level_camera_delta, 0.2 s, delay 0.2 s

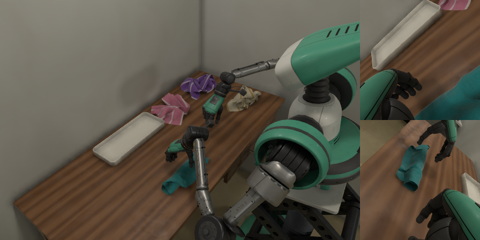R 129 847 1032, 0 100 0, -70 1 -72, 13, tips 15 27 124, 15 66 125, 7 44 74, -10 40 66, -21 39 60. L -20 852 804, 7 100 -7, 76 -9 -65, 72, tips 15 -4 124, 21 -92 126, 4 -89 125, -12 -91 122, -28 -93 108. Base. Camera 1708, -2 62 78, 100 4 0

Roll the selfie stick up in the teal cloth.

R500500500500500500500t500500500i500501500m500500500r500500500l500500500 L502521501501500500490t500491500i500505500m500503500r500503500l500504502 B500500500
